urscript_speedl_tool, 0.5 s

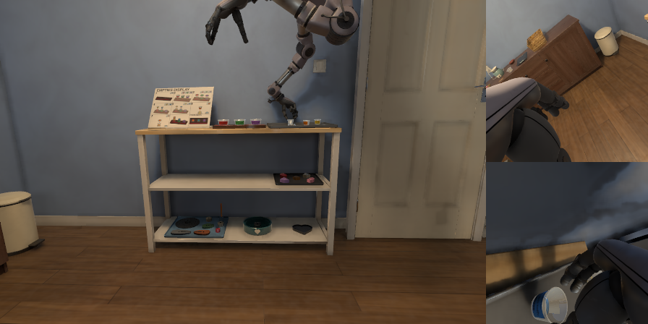R 324 61 1782, 17 93 -34, 89 0 45, 48, tips 15 16 125, 23 79 126, 5 78 125, -11 40 66, -27 38 59. L -46 -228 924, 0 100 0, 100 0 -2, 96, tips 15 12 123, 26 -105 124, 5 -106 125, -16 -106 122, -40 -102 103. Base. Camera 913, 0 20 98, 100 2 0

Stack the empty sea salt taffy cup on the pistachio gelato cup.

speedl(in_tool([0.014, 0.001, 0.034, 0.00, 0.00, 0.00]), a=5) # right
rq_move(121) # right
set_thumb([0.000, 0.000, 0.000]) # right
set_index([0.000, 0.003, 0.000]) # right
set_middle([0.000, 0.000, 0.000]) # right
set_ring([0.000, 0.000, 0.000]) # right
set_little([0.000, 0.000, 0.000]) # right
speedl(in_tool([0.000, 0.000, 0.000, 0.00, 0.00, 0.00]), a=5) # left
rq_move(0) # left
set_thumb([0.000, 0.000, 0.000]) # left
set_index([0.000, 0.000, 0.000]) # left
set_middle([0.000, 0.000, 0.000]) # left
set_ring([0.000, 0.000, 0.000]) # left
set_little([0.000, 0.000, 0.000]) # left
set_base([0.000, 0.000, 0.000])
